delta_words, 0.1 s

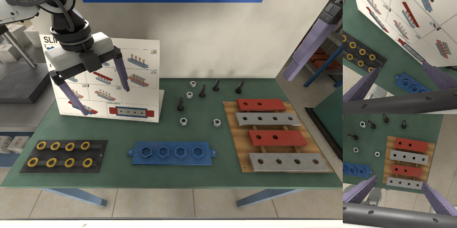R 335 210 274, 0 100 0, 100 0 0, 128. L -197 326 310, 0 100 0, 73 0 69, 128. Base. Head 0 53. Camera 1306, 0 80 61, 100 0 0

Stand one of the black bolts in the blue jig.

R down 1 away 1 L right 0 B500500500
